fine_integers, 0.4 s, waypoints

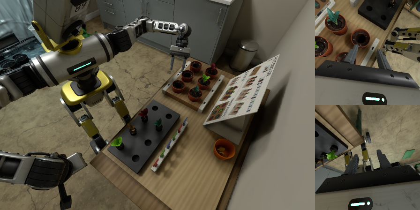R 403 -220 174, -34 2 -94, -6 -100 0, 54. L 234 446 147, 37 -52 -77, -82 -57 -1, 54. Base. Camera 702 -84 748, -46 38 -81, 64 77 0
40300,-22015,17377,-30801,988,5402,5359,23355,44634,14675,23842,-12554,8648,5361,0,0,0

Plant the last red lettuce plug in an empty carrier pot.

40298,-22013,17408,-30797,991,5396,5359,28460,30959,13407,20953,-15793,7604,5361,-11,-1,3
